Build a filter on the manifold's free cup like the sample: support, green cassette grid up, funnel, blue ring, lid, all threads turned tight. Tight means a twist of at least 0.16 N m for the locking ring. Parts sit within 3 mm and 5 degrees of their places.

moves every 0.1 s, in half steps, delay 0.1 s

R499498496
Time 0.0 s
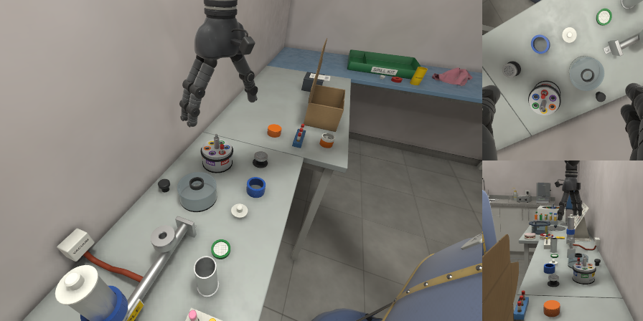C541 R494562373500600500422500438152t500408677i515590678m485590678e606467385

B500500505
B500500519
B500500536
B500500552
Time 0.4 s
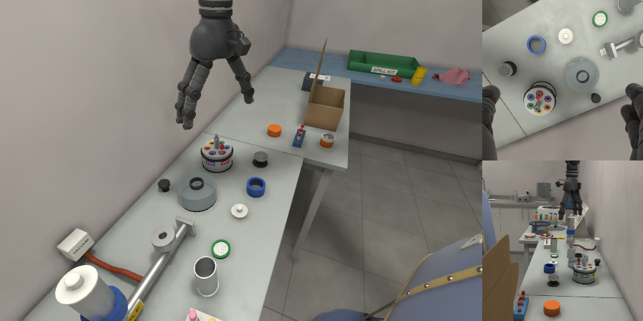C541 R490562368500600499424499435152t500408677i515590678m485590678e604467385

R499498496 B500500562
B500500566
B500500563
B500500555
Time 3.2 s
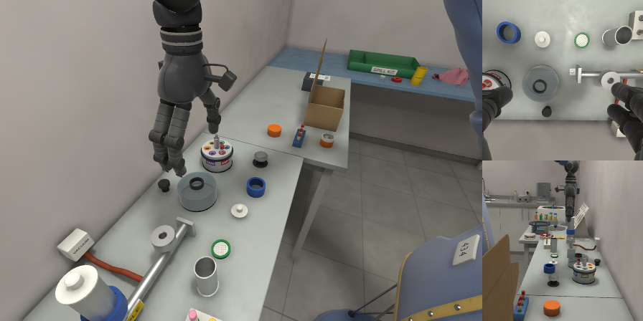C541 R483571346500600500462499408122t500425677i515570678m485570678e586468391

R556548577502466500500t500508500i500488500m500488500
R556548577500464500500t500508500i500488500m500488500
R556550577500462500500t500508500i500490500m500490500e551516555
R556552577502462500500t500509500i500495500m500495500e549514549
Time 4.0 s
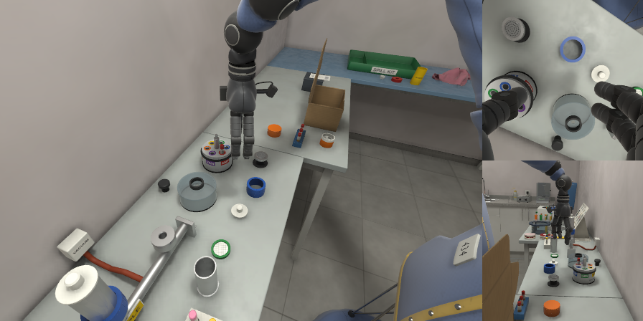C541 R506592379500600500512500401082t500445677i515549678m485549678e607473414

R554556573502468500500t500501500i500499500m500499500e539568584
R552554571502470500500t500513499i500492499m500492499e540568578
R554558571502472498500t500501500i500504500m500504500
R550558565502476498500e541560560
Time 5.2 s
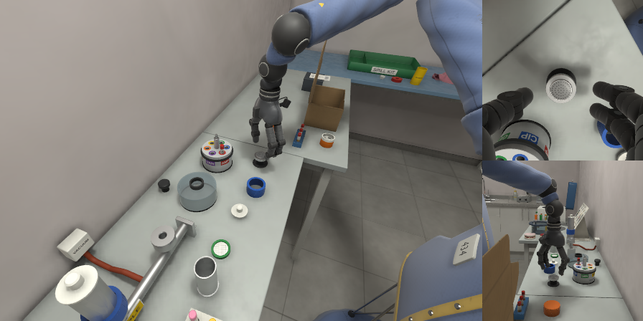C541 R525617407500600500547500412074t500451676i515547678m485547678e624498442

R500496496
R500496494
hold
hold
hold
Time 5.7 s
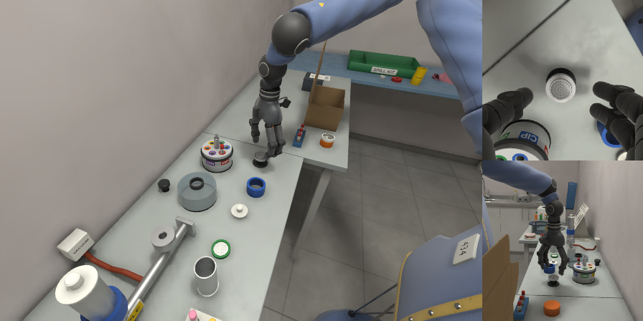C541 R525617407500600500547500412074t500451676i515547678m485547678e624497442

R498512500t500506493i500494493m500494493
R494528502
R494542502t500506493i500495493m500495493
R498544500t500505493i500496493m500496493
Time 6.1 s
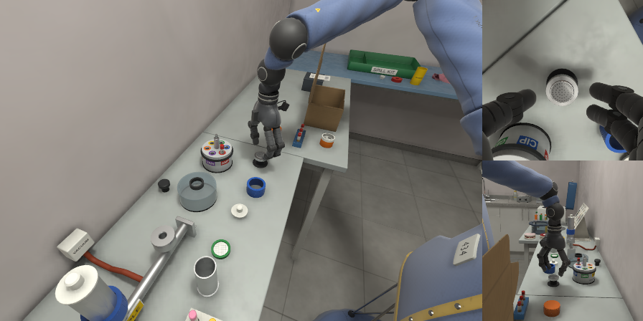C541 R524621407500600500547500412062t500457670i515541671m485541671e622499443

R502538498t500504495i500501500m500501500
R502526498t500505500i500496500m500496500
R502512496t500498502i500498497m500498497
R500502496t500501499i500499500m500499500
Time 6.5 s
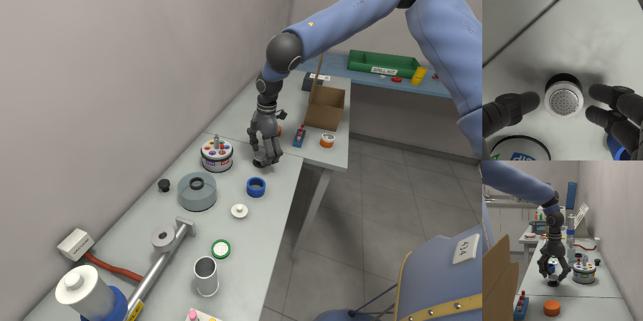C541 R524628408500600500547500412054t500462666i515539669m485539669e620504445

Rt500508498i500494498m500494498
Rt500500498i500500498m500500498
Rt500499500i500500499m500500499
Rt500500499i500499499m500499499
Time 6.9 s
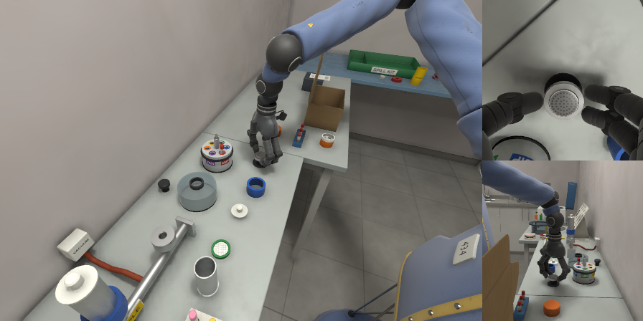C541 R524628407500600500547500412048t500464665i515535666m485535666e619504445

Rt500506497i500495498m500495498
Rt500499498i500499495m500499495
Rt500500495i500499495m500499495
Ri500500496m500500496
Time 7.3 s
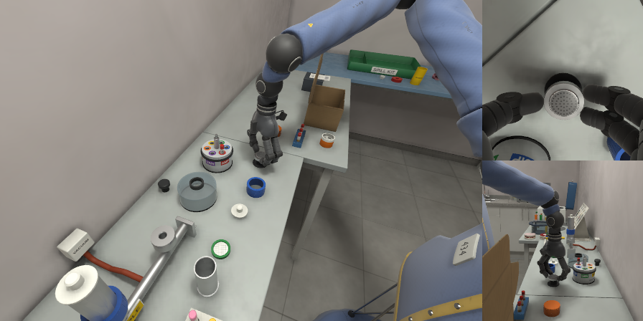C541 R524628407500600500547500412045t500465663i515533663m485533663e620504445

Rt500501497i500498499m500498499
Rt500502499i500494499m500494499
Rt500503500i500495500m500495500
Ri500495500m500495500
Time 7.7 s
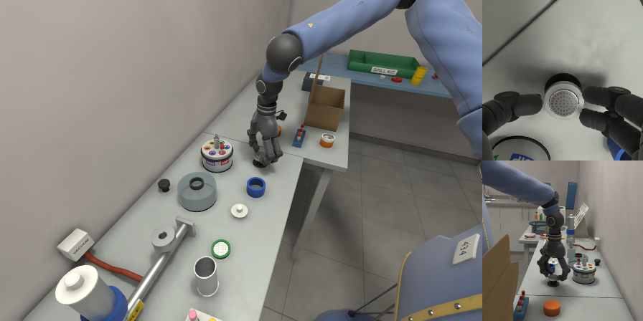C541 R524628407500600500547500412041t500466659i515530660m485530660e620504445

Rt500506500i500495500m500501500
Rt500503499i500499499m500498499
Rt500505498i500496498m500496498
Rt500507497i500494497m500494498
hold
Ri500493497m500493498
Rt500508497
hold
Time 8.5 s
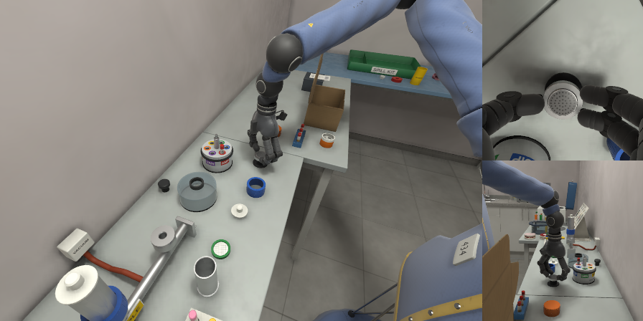C541 R524628407500600500547500412039t500468659i515529661m485529660e620504445

hold
R500474498e506486492
R498446496
R493418486500498500500
R485410473500496500500
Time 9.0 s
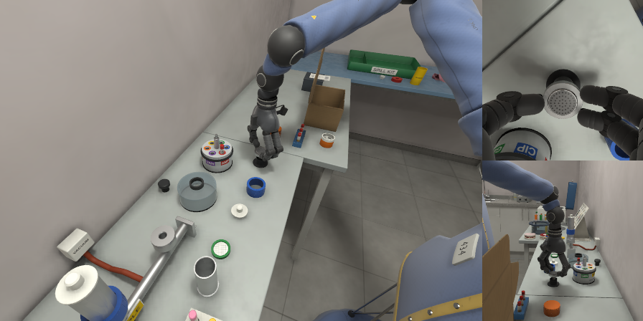C541 R524624407500600500547500412038t500468659i515529660m485529660e621501443

R467426448500490498500e470456462
R450448425502482498500e442460455
R439466411502474498500e425468452
R439470409500472500500e427474452
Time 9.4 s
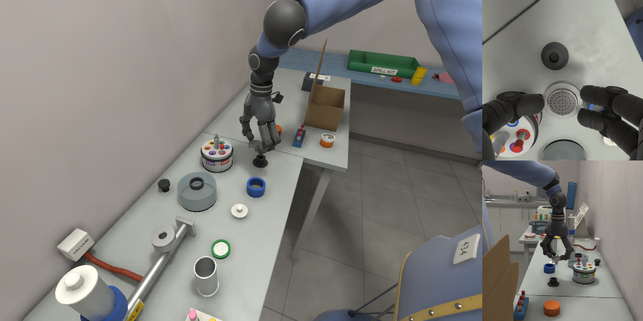C541 R516608396500600501555500417038t500468659i515529660m485529661e616492436

R441472407498470500500e429476450
R441474407498468500500e429480450
R439476407500466500500e429482446
R439478407500464502500e431484442
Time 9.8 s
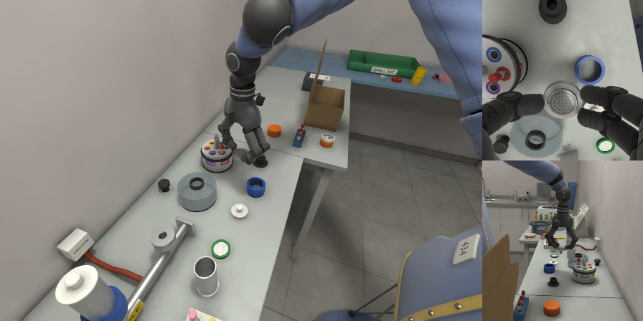C541 R504603377501600500572499431038t500468659i515529660m485529661e600486424

R439478407500464502500e433486440
R439480407498464500500e433486438
R439482405498464500500e432488434
R439484407500464500500e434490431
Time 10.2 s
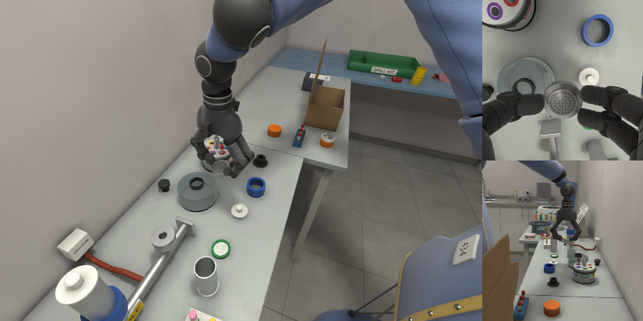C541 R491599358501600500588499452038t500468659i515529660m485529661e586482410

R439484407500464502500e436494429
R439486405498466502500e438496427
R439490405498468502500e440498423
R439492407500470502500
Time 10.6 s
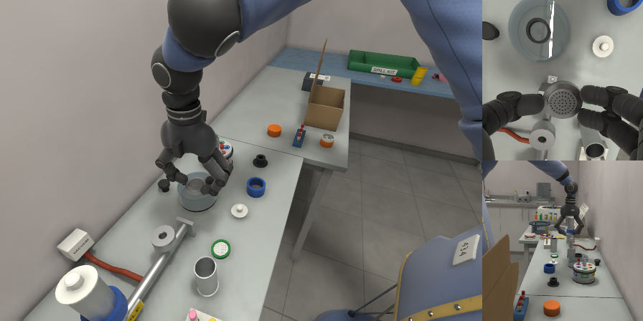C541 R478597339501600500597499476038t500468659i515529660m485529661e572479394

R439498407500472502500
R443504411500476500500
R456516430500484500500
R469522454500492502500
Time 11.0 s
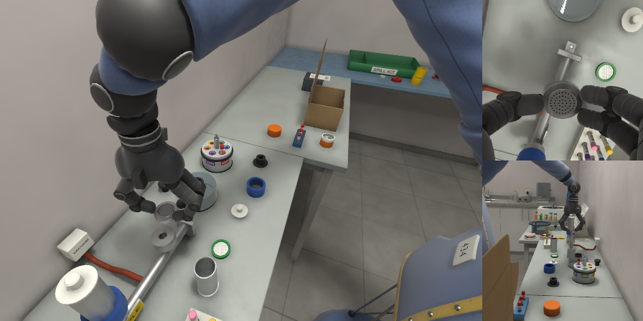C541 R465598320501600501600499494038t500468659i515528660m485529661e560480377

R487514479
R498502492
hold
R502498498
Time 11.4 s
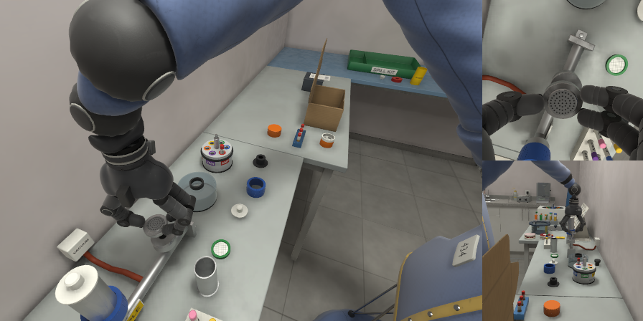C541 R463601316501600501600499496038t500468659i515528660m485529661e555482372

hold
hold
R502498498
hold
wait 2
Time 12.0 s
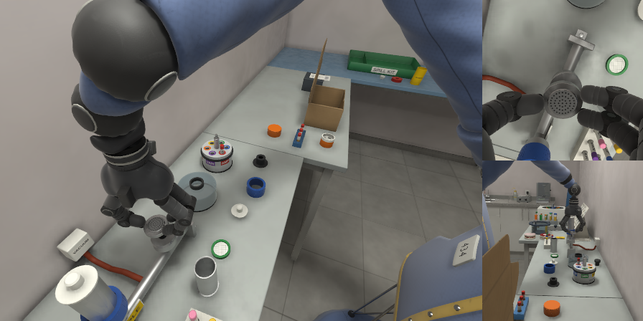C541 R463601316500600500600500496038t500468659i515528660m485529661e555483372

R502500498498500500500
R506504500496500502500
R508506502494500502500
R508506502494500502500
R504506500
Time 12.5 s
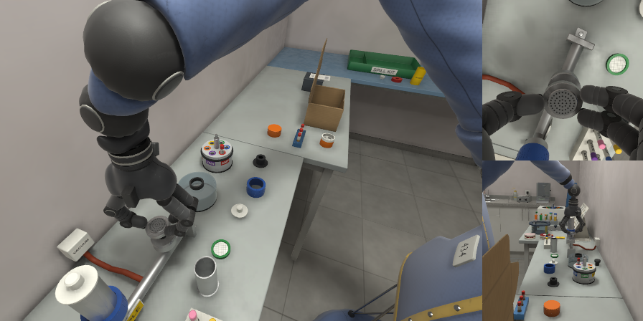C541 R464602316500600498600500496038t500468659i515528660m485529661e556484376

R502508498498500500500
R502510496
R502510498t500509496
R502510498
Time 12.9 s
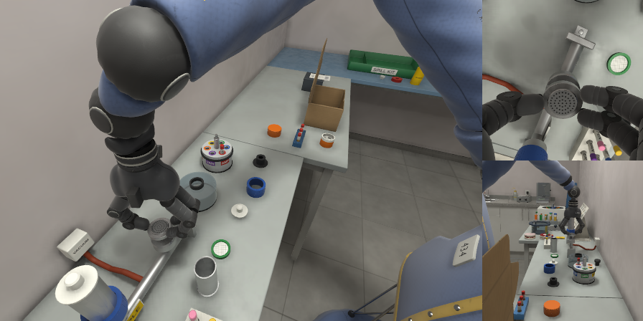C541 R464604316499600496600501496038t500468659i515528660m485529661e555486379

R500508498
R500510498
R500510498e494504496
R502510498
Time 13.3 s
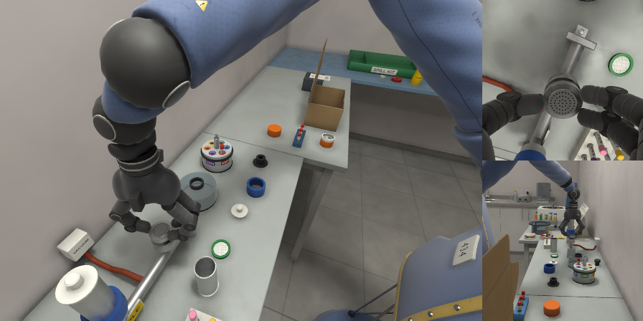C541 R464607317499600496600501496038t500468659i515529660m485529661e554487380

R502508496
R502506498
R500502498
R500498498
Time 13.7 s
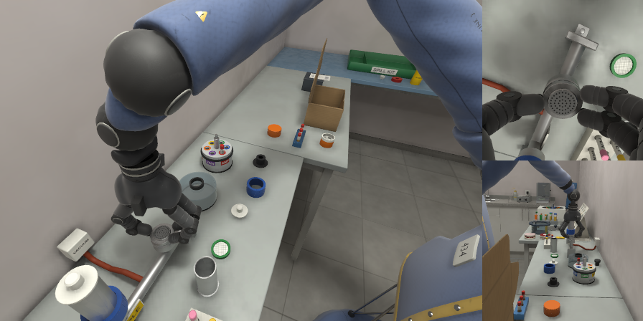C541 R464609316499600496600501496038t500468659i515529660m485529661e554487379

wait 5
Rt500507497i500495498m500495498
Rt500502499i500498499m500498499
Rt500499500i500501500m500501500
Rt500498500i500502500m500502500
Rt500496500i500504500m500504500
Rt500495500i500506500m500506500
Rt500497500
hold
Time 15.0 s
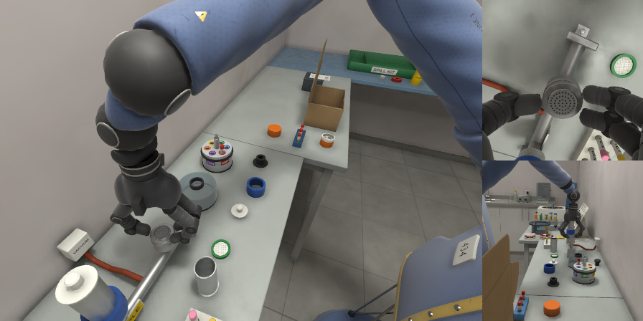C541 R464609316499600496600501496045t500464659i515532660m485532661e554487379

hold
hold
R502494496
R502474496t500501500
R504450498500498498500
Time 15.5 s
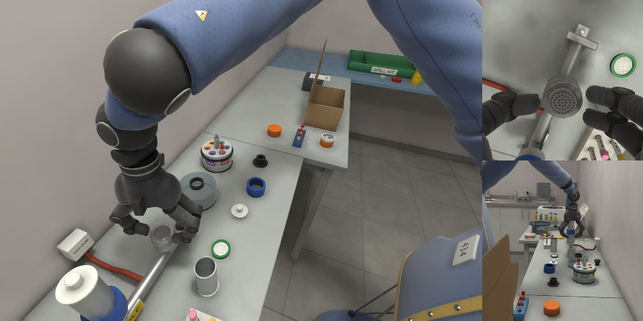C541 R464608316499600496600501496050t500463659i515535660m485535661e554487379

R518426501502492498500
R540416504502486500500
R561416509502480500500
R575432514502476500500e571448514
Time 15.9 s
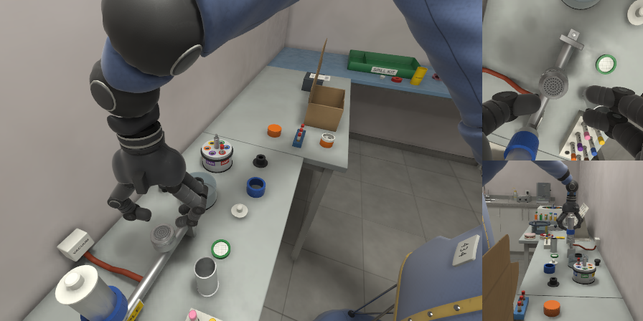C541 R469593317499600497600501503049t500464659i515535660m485535661e561480378

R583470514502470498500e563462525
R585510513502468498500e548480533
R569554510502468498500
R548582505502468500500
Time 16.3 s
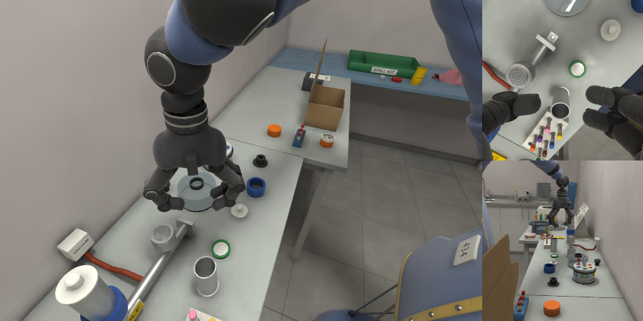C541 R486590321500600498597501524049t500464659i515535660m485535661e574471384

R530600502502468500500
R520602501502468500500
R514602499502472500500e458538504
R510596497502476500500e456538498
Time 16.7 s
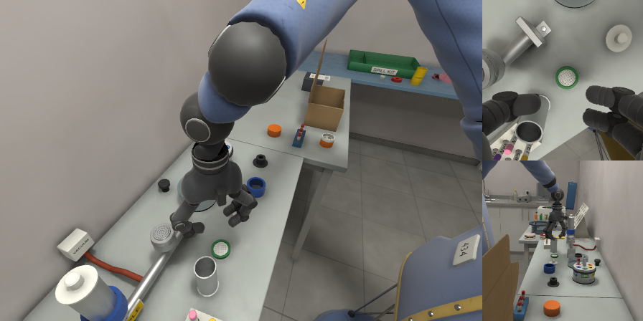C541 R492611322500600499589500546049t500464659i515535660m485535661e571477389

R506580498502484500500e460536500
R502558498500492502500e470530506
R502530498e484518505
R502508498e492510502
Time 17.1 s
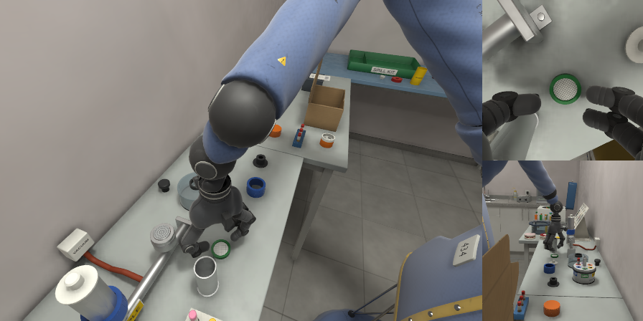C541 R493625322500600500584500554049t500464659i515535660m485535661e563484388

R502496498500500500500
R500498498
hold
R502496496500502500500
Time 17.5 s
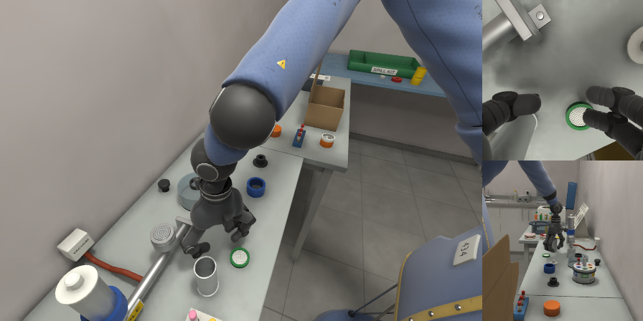C541 R493627322500600500584500555049t500464659i515535660m485535661e562484389

R510482493502514500500
R519472489502528500500
R531480486500552500500
R537496484500566500500e501516524
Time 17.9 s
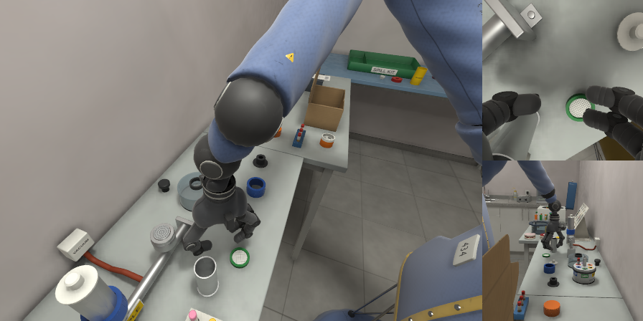C541 R496623321500600500591500542049t500464659i515535660m485535661e564483389

R535514486500558498500e495520518
R531520484500540498500e491518513
R519516489500520500500
hold
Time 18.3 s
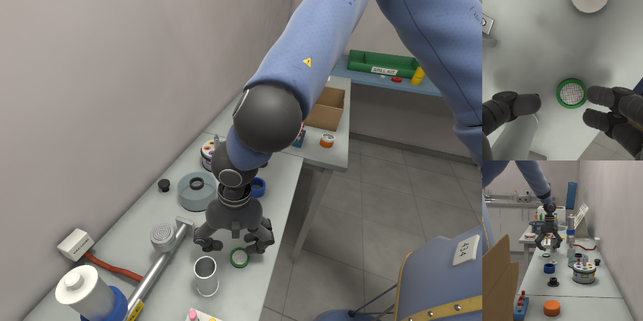C541 R502626318500600500600500509049t500464659i515535660m485535661e564486393

hold
hold
hold
R510506495
R518516493
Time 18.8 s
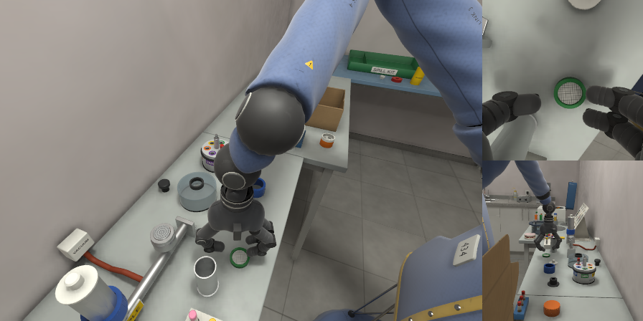C541 R503627318500600500600500506049t500464659i515535660m485535661e563487393

R516530493500502498500
R508536494
R502532496500500500500
R502522498
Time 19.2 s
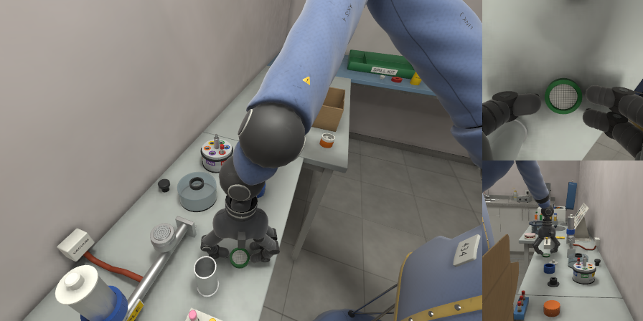C541 R505633317501600500600499505049t500464659i515535660m485535661e561490394

R502510498
hold
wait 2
Rt500505500i500495500m500495500
hold
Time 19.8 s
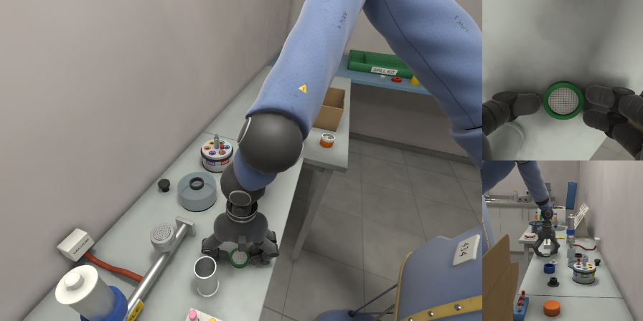C541 R505635317500600500600500505049t500464659i515535660m485535661e559492394

Rt500504499
Rt500506500i500495500m500494500
Rt500505500i500495500m500494500
Rt500500499i500499499m500499499
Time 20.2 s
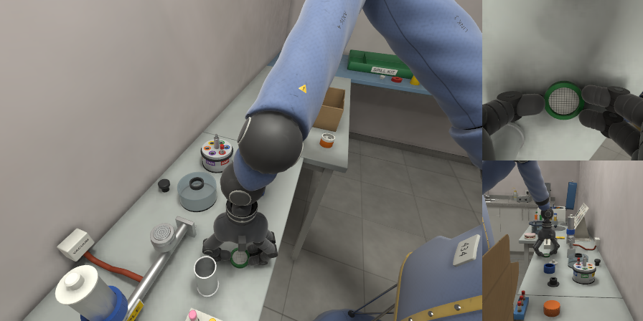C541 R505635317500600500600500505039t500469659i515530660m485530661e559492394

Rt500502498i500498498m500497498
Rt500504497i500496497m500496497
Rt500505498m500495498
Ri500496499
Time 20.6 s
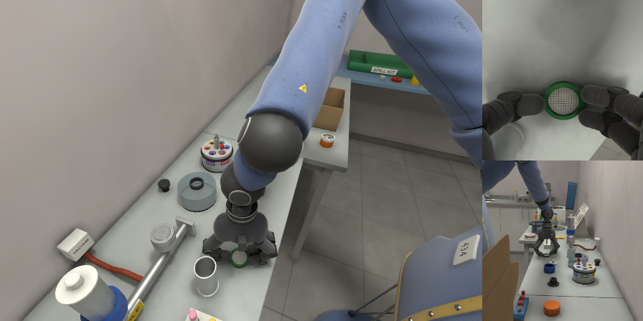C541 R505635317500600500600500505039t500469659i515530660m485530660e559492394

hold
hold
R500472498
R500442498e530466498
R496410498500496500500e546448494
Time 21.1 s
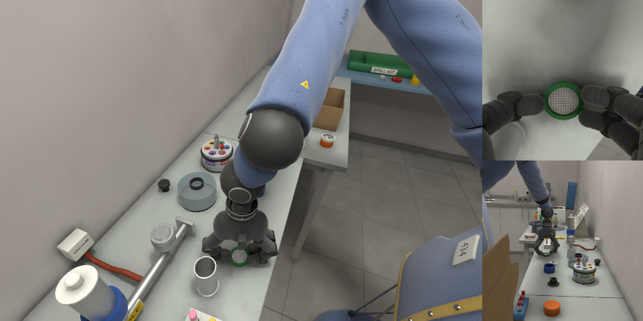C541 R505632317500600500600500505039t500469659i515530660m485530660e560491394

R490394497500490500500e551444489
R472390496500480500500e545448480
R456396496500474500500e532452468
R436408495502468498500e516460455
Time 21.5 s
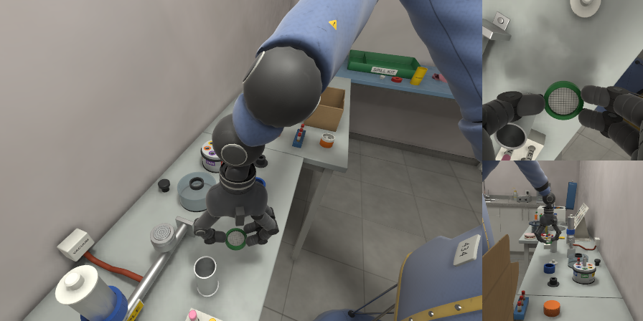C541 R502611317500600500599500515039t500469659i515530660m485530660e570480392

R420422496502466500500e499470446
R404440497500466500500e481482439
R396456498500468500500
R392482496500470500500
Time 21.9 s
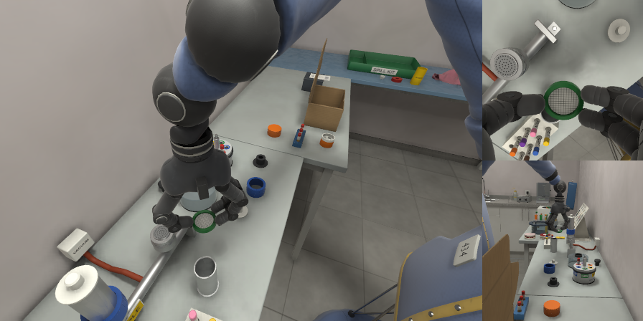C541 R484596317501600500592499538039t500469659i515530660m485530660e571472381

R396506496502472502500
R422528496502480502500
R454538496500490504500
R482528497
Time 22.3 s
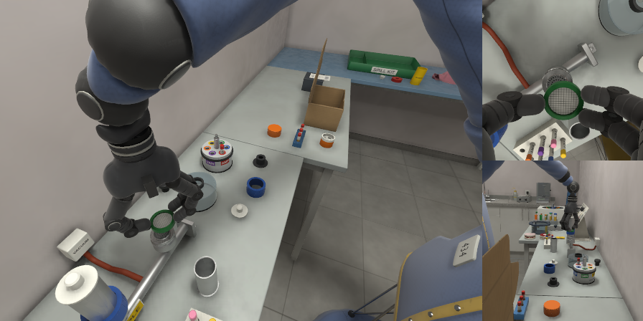C541 R465598316502600500584498554039t500469659i515530660m485530660e561475368

R496512498500500502500
hold
R502498498
hold
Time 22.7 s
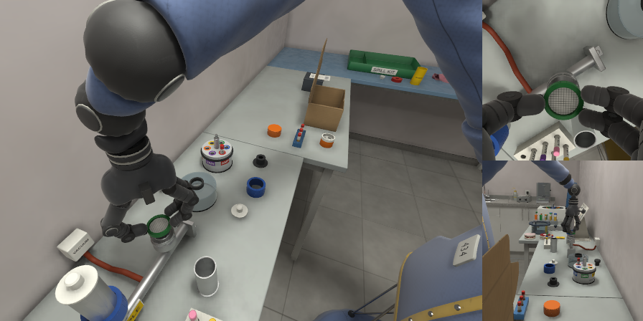C541 R464601316501600500584499554039t500469659i515530660m485530660e558478368

hold
hold
R502496500
hold
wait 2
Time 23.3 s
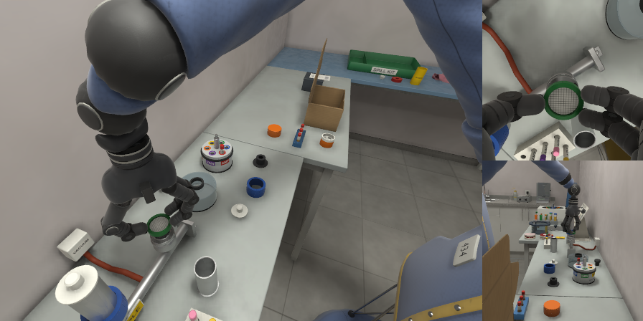C541 R464601317500600500584500554039t500469659i515530660m485530660e558477368

R500500496
R500504496
R500508496500500502500
R502510498
R502510498
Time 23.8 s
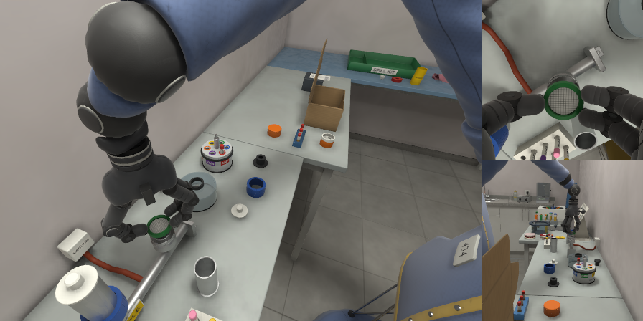C541 R464602316500600500584500554039t500469659i515530660m485530660e558478369

R502510496
R502510496
R502510496500500502500
R500510498
